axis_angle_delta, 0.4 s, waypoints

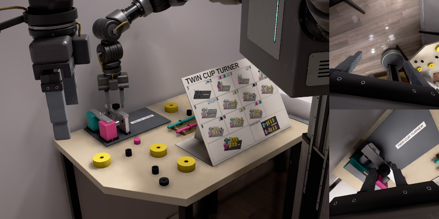R 520 -440 108, 0 0 -100, -100 -5 0, 39. L 561 333 439, 0 0 -100, 0 -100 0, 110. Camera 466 846 668, -9 -90 -42, -99 12 -4

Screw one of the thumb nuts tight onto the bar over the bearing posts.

right position: 0.0 0.0 0.0; rotation: 0.00 0.00 1.00 56.1
left position: 0.0 0.0 0.0
